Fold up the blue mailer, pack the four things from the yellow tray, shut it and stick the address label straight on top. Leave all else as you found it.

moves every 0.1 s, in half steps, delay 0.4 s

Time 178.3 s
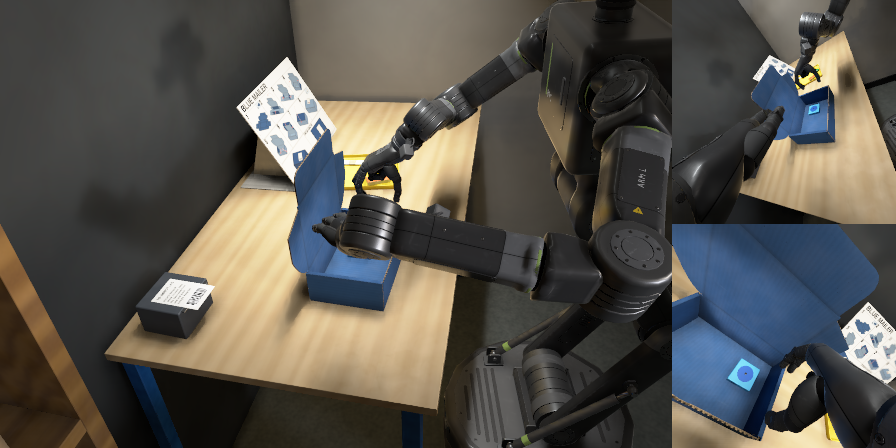C535 R511678529500600501405500530066t515506624i524587625m507588625r490540565l479539559e565652592 L498647426496598517525518405030t555396574i527357597m504346602r482355597l460377586e576615377

hold
Ri499501500m500499500
Rt500496501i497506501m499489498
Rt500489500i494512500m498467481
Rt500485499i494515499m499461463
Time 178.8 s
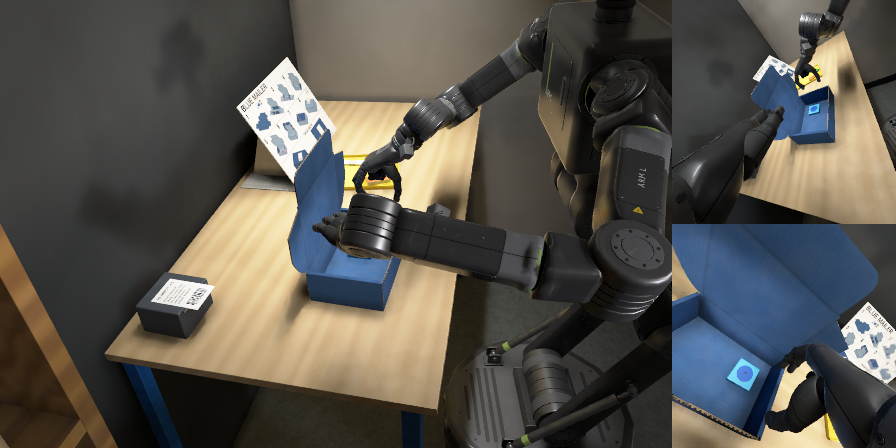C535 R511678530500600501405500530066t515506624i524587625m507588625r490540566l479539559e566652592 L498646426496598517525518405030t555396574i527357597m504346602r482355597l460377586e576615377

Rt500487498i494512498m501472459
hold
hold
Rm500499494
Rm500500495
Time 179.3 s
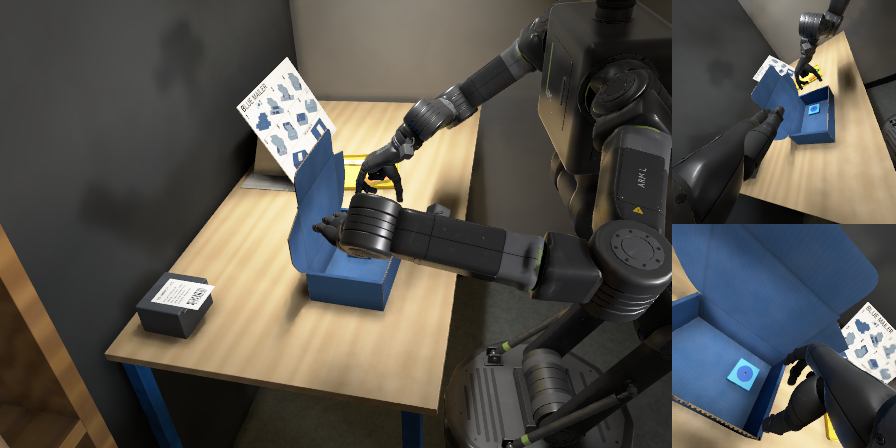C535 R511678530500600501405500530066t515495625i519600625m505554605r490540566l479539559e566652592 L498646426496598517525518405030t555396574i527357597m504346602r482355597l460377586e576615377

hold
Rt500502501i500499500
R510500531498510500500t500511501i500494501
R523504574498526500500t501515501i500489501
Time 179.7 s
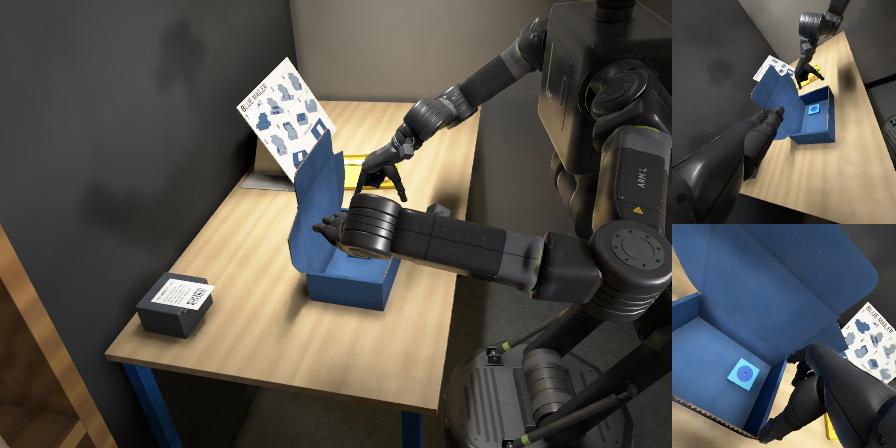C535 R511678530500600501405500530070t515488623i515604624m506543578r490540566l479539559e566652592 L498646426496598517525518405030t555396574i527357597m504346602r482355597l460377586e576615377

R529508605500536500500i500491500
R530508611500538500500t500506499i500494498e547500560
R526508611500540500500t500502497i500493490e545494558
R523508608500542500500t500506492i501489483e546494552
